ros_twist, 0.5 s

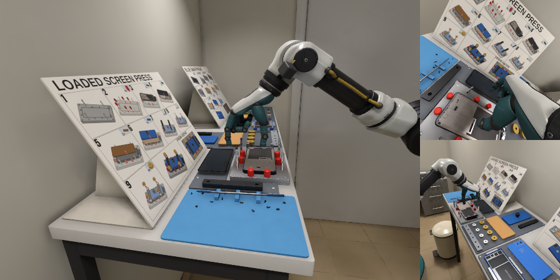R 601 -390 61, 1 3 -100, 98 -18 0, 48, tips 15 4 125, 15 90 126, 6 43 74, -10 40 65, -21 39 60. Base. Camera 651 146 240, 7 -95 -31, -100 -6 -6

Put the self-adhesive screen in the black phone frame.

twist: {linear: {x: 0.134, y: -0.026, z: -0.020}, angular: {x: -0.05, y: -0.01, z: 0.01}}
gripper: {position: 0.037}
thumb: {thumb_x: 0.000, thumb_y: 0.011, thumb_z: 0.000}
index: {index_x: 0.000, index_y: -0.013, index_z: 0.000}
middle: {middle_x: 0.000, middle_y: 0.001, middle_z: 0.000}
ring: {ring_x: 0.000, ring_y: 0.000, ring_z: 0.000}
little: {little_x: 0.000, little_y: 0.000, little_z: -0.002}
cmd_vel: {linear: {x: 0.000, y: 0.000}, angular: {z: 0.000}}
